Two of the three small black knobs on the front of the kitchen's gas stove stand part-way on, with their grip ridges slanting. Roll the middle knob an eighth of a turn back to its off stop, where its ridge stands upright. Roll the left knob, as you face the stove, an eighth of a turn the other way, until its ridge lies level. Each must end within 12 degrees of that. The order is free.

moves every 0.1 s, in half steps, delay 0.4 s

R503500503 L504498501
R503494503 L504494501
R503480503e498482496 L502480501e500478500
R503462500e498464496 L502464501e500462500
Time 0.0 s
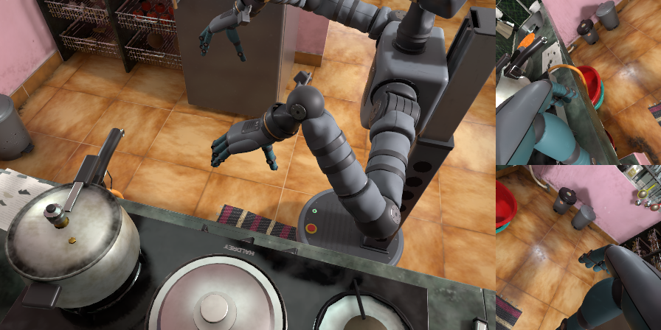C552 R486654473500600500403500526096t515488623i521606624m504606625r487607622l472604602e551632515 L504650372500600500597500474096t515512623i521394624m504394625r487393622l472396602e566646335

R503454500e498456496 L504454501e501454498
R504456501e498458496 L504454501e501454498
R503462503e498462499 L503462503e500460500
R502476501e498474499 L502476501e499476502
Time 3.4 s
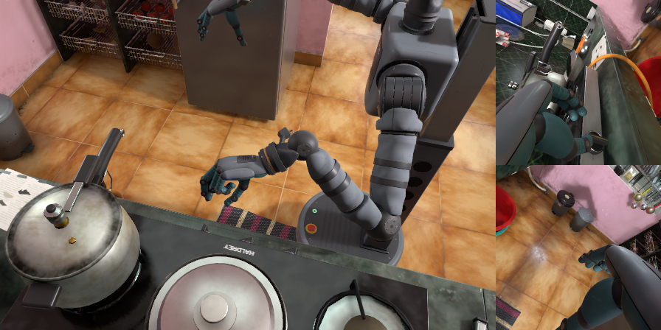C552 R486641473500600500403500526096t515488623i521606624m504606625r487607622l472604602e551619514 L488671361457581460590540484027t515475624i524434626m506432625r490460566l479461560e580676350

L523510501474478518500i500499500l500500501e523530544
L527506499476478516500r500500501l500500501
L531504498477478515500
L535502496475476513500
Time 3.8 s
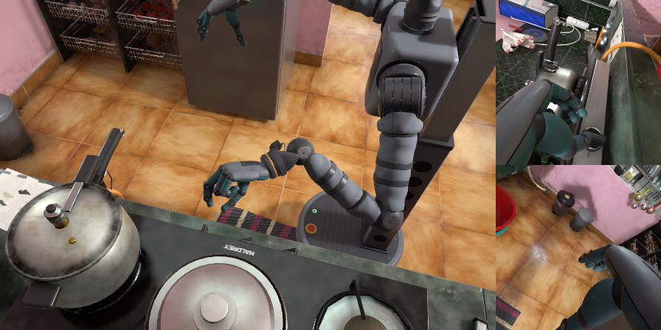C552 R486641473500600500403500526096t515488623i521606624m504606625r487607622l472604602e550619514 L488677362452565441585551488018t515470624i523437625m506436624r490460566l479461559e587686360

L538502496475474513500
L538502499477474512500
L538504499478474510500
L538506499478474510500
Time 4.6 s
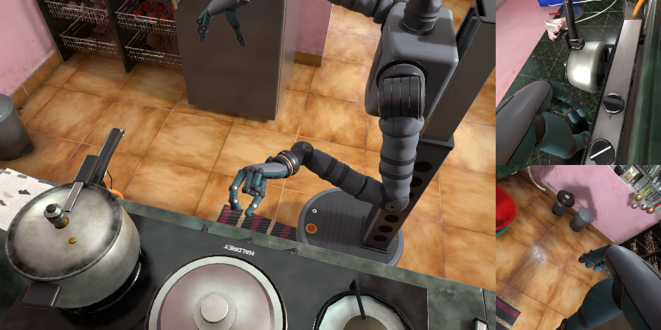C552 R486641473500600500403500526096t515488623i521606624m504606625r487607622l472604602e550619514 L504679360472527408575566497021t515471624i524435625m506436625r490460566l479461560e599695380

L514506499492490503500
hold
L503500500
hold
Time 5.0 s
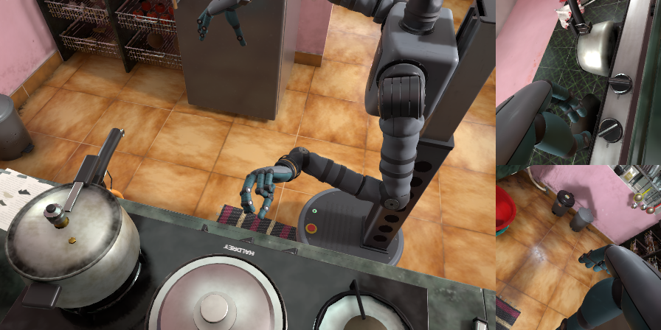C552 R486641473500600500403500526096t515488623i521606624m504606625r487607622l472604602e550619514 L510681359483515403572569498021t515471624i524435625m506436625r490460566l479461560e599695381

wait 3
L504496501
hold
hold
L503500503
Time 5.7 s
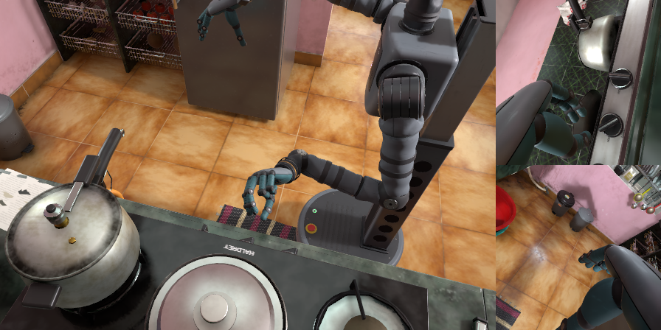C552 R486641473500600500403500526096t515488623i521606624m504606625r487607622l472604602e550619514 L511681359487512402572570499021t515471624i524435625m506436625r490460566l479461560e599695381

hold
L503500500
L497506495
L490516487497502500500
L485522477494504500500
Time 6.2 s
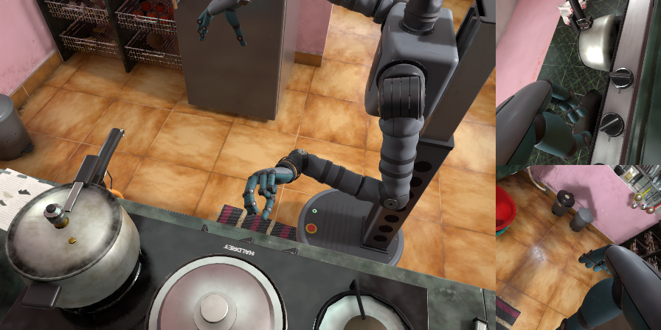C552 R486641473500600500403500526096t515488623i521606624m504606625r487607622l472604602e550619514 L511681359487512402572570499021t515471624i524435625m506436625r490460566l479461560e599695381

L484522470494504500500
L486516470496504502500
L489510470496504502500
L494506474497504500500
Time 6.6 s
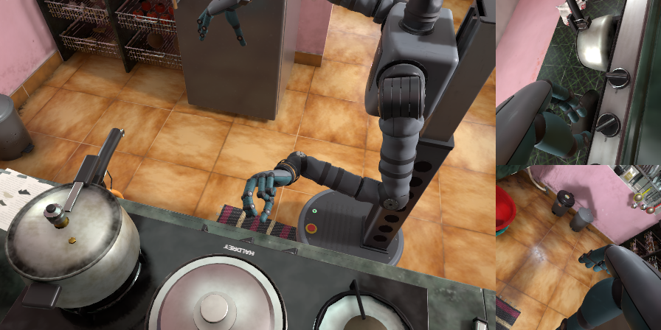C552 R486641473500600500403500526096t515488623i521606624m504606625r487607622l472604602e550619514 L510684357486511402571570497021t515471624i524435625m506436625r490460566l479461560e598695379

L495500478t500497500i500502500m500502500
L496498483t500495500i500505500m500505500
L498498487t500495500i500505500
L501498493t500495500i500505500m500505500
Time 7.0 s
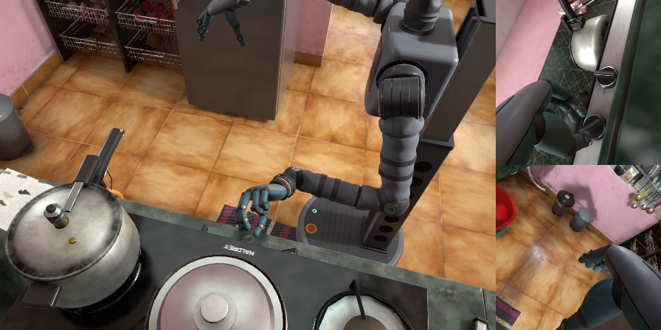C552 R486641473500600500403500526096t515488623i521606624m504606625r487607622l472604602e550619514 L506687350483508402571570493021t515471624i524435625m506436625r490460566l479461560e597693376

L503498497t500496500i500505500m500505500
Lt500496500i500505500m500501500
Li500500499
Lt500493497i499504498m500504497r500500499l500500499
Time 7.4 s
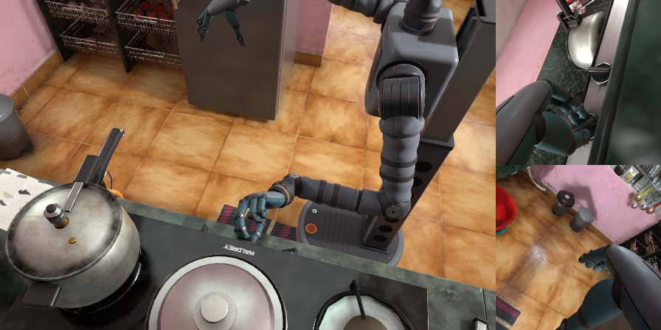C552 R486641473500600500403500526096t515488623i521606624m504606625r487607622l472604602e550619514 L505687346482507402571570492013t515467624i524439625m506439625r490460566l479461560e597692373

Lt501485494i498508497m500509496r500500497l500500497
Lt502480492i498512496m500512495l501500497
L502498501498500490500r500500497
L502500501494500479500r500500497l501499497
L503500500492500472500
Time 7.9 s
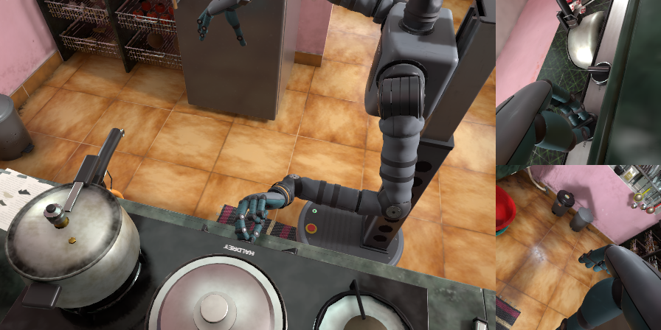C552 R486641473500600500403500526096t515488623i521606624m504606625r487607622l472604602e550619514 L505687345482507402571570492007t515463624i524441625m506441625r490460566l479461560e597692373

L503500500492500467500r500500497
L503500500490500462500r500500497l500500498
L503500500490500462500
L503500500490500465500r500499497l500500498
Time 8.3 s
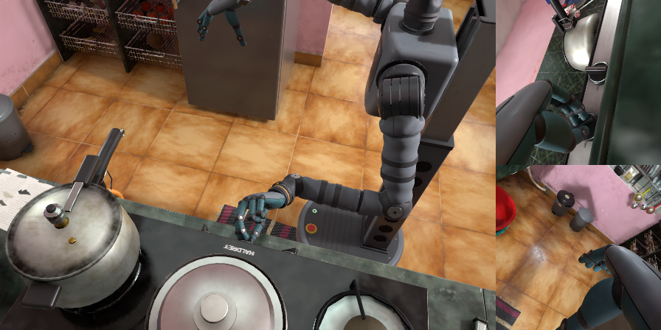C552 R486641473500600500403500526096t515488623i521606624m504606625r487607622l472604602e550619514 L505687345483506402578562490005t515463624i524443625m507443625r490460562l479460556e598692372

L503500500490500465500e496494489
L503500500492500464500
L503500500492498464500r499499499l500499499
L503500500490500465500
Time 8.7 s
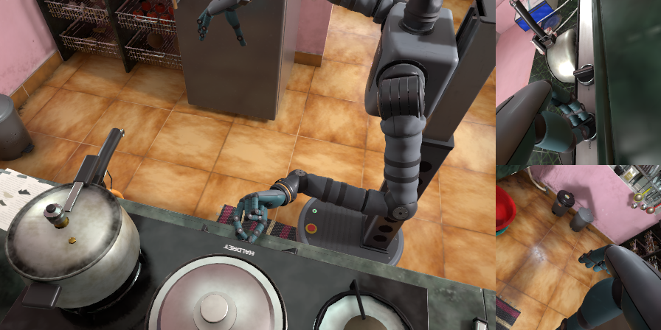C552 R486641473500600500403500526096t515488623i521606624m504606625r487607622l472604602e550619514 L505687345484504401590541487005t515463624i524443625m507443625r491460559l479460554e600691371

L503500500490500468500t502484494i498508497m499508496
L503500500494500476500t501494498i499503499m499503499
L503500500496500486500t500501500i500499500m500499500r501501500l500501501
L503500500498498493500t500501500i500499500
